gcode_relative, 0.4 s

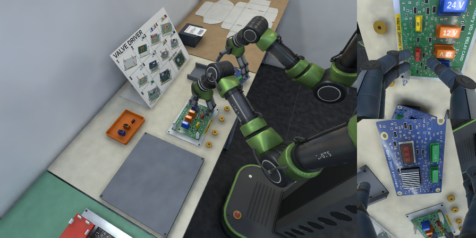R 452 -284 87, -1 0 -100, -94 35 1, 126, tips 0 -84 140, 12 83 142, -12 83 142. L 479 -21 47, -10 4 -99, 99 -8 -10, 24, tips 0 25 147, 12 -17 147, -12 -17 147. Base. Camera 283 507 766, 30 -50 -81, -88 -46 -5

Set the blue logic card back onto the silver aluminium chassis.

T2 G91 G1 X-0.4 Y0.0 Z5.8 A0.0 B0.0 C0.0 S18.2
T2 M100 (thumb) 0.0 -5.7 -0.8
